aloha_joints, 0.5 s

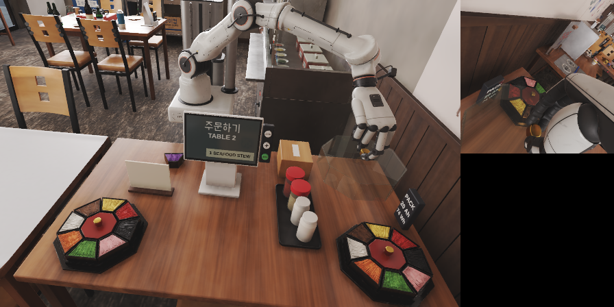R joints -57 43 59 -47 61 39, 553 631 234, 0 1 -100, 97 25 0, 16, tips 21 46 177, 35 83 178, 8 84 178, -14 59 80, -31 59 72. Torso joints 460. Base. Camera 1275 240 719, -80 -4 -60, -8 100 5
[-0.997, 0.748, 1.030, -0.816, 1.071, 0.687, 0.12, 0.021, 0.046, 0.177, 0.035, 0.083, 0.178, 0.008, 0.084, 0.178, -0.014, 0.059, 0.080, -0.031, 0.059, 0.072, 0.460, 0.000, 0.000, 0.000]

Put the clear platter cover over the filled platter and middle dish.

[-0.852, 0.600, 1.091, -0.720, 1.091, 0.470, 0.01, 0.024, 0.077, 0.166, 0.031, 0.067, 0.173, 0.008, 0.071, 0.172, -0.015, 0.061, 0.079, -0.030, 0.059, 0.072, 0.460, 0.000, 0.000, 0.000]
